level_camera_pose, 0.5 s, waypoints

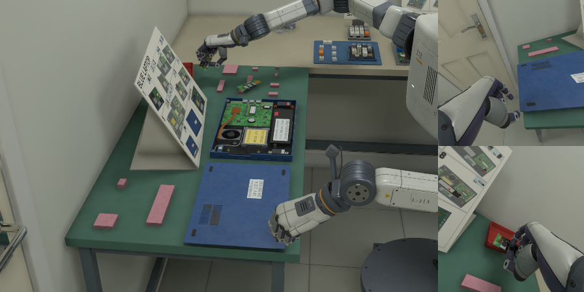R -73 853 1934, -40 92 4, -90 -40 20, 3, tips 18 34 106, 19 59 108, 7 45 63, -10 43 56, -22 42 51. L 117 857 1032, -14 94 32, 98 8 17, 16, tips 15 -25 124, 15 -69 125, 6 -43 74, -10 -40 66, -21 -39 59. Base. Camera 929, -2 52 85, 100 4 0
R482713733460592504410460520003t500500500i500500500m500500500r500500500l500500500 L529714508486594532598508517016t500500500i500500500m500500500r500500500l500500500 B500500500

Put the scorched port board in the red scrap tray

R463714741455589500411455503000t500506497i500492496 L529714508486594532598508517017m500500499
